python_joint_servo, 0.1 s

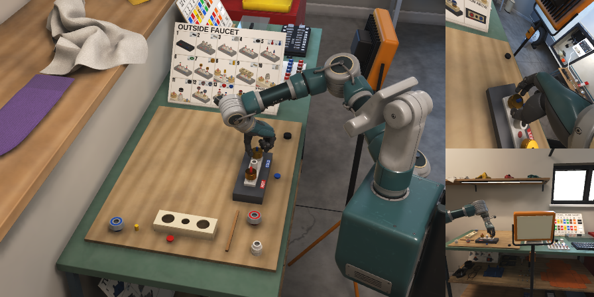R joints 111 41 -123 90 -89 106 -23, 527 -295 91, -1 -1 -100, -42 -91 1, 38, tips 15 20 125, 24 73 126, 6 73 126, -10 40 66, -22 39 60. Torso joints 678. Base. Camera -121 940 1152, 42 -67 -60, -85 -53 0
arm.servo_j([1.930, 0.722, -2.147, 1.566, -1.547, 1.857, -0.409])
arm.gripper.move(0.038)
arm.move_thumb(0.015, 0.020, 0.125)
arm.move_index(0.024, 0.073, 0.126)
arm.move_middle(0.006, 0.073, 0.126)
arm.move_ring(-0.010, 0.040, 0.066)
arm.move_little(-0.022, 0.039, 0.060)
torso.move(0.678)
base.move(0.000, 0.000, 0.000)

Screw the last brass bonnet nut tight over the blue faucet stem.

arm.servo_j([1.991, 0.818, -2.181, 1.790, -1.801, 1.717, -0.751])
arm.gripper.move(0.037)
arm.move_thumb(0.016, 0.021, 0.125)
arm.move_middle(0.006, 0.073, 0.125)
arm.move_ring(-0.010, 0.041, 0.065)
arm.move_little(-0.021, 0.038, 0.059)
